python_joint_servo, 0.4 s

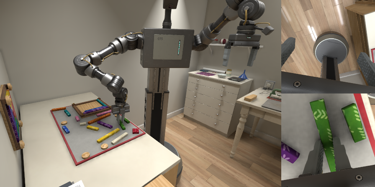R joints 54 56 -95 119 -67 -34 129, 317 -341 34, 0 0 -100, -30 95 0, 19. L joints 129 12 -127 79 -72 43 151, 589 183 469, 0 0 -100, 0 -100 0, 110. Torso joints 858. Base. Camera 1197 -325 562, -93 12 -35, 12 99 3
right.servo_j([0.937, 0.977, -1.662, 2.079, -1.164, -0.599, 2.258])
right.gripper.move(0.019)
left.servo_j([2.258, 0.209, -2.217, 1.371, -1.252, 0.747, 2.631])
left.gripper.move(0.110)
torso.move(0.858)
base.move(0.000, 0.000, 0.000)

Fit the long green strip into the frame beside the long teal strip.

right.servo_j([0.976, 1.097, -1.651, 2.281, -1.251, -0.596, 2.343])
right.gripper.move(0.000)
left.servo_j([2.260, 0.209, -2.214, 1.376, -1.253, 0.746, 2.635])
